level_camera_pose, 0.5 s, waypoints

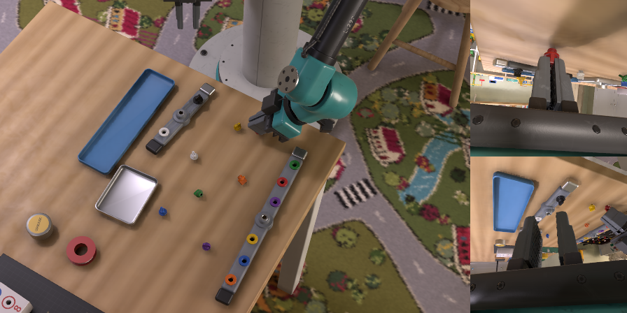R -70 1163 985, 0 91 -42, 100 3 5, 20. L 76 1268 803, -65 75 11, -17 0 -99, 3. Camera 1301, 2 87 50, 100 -2 0
R483791496500591458600503505020 L519817451435575511483500401003

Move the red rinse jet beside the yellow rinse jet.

L519817451435575511483500401025
